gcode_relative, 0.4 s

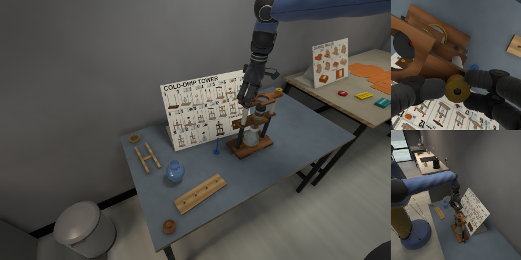R 740 -365 326, -1 0 -100, -67 74 0, 19, tips 0 -22 158, 15 19 159, -15 20 159. Base. Head -10 43. Camera 138 -23 774, 72 -13 -69, -18 -98 0

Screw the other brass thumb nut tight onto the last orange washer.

G91 G1 X-0.8 Y0.1 Z-0.2 A-0.5 B-0.1 C-40.7 S3.7
